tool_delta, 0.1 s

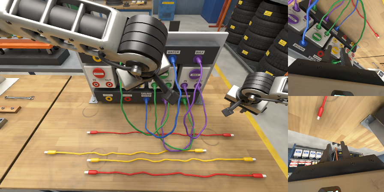R 390 417 337, 37 87 34, -68 1 73, 30. L -2 250 305, 0 80 59, -89 27 -37, 28. Base. Head 0 46. Camera 553, 0 72 70, 100 0 0

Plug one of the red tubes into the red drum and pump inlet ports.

R506498500501500503500 L500558514484496490500 B500500500
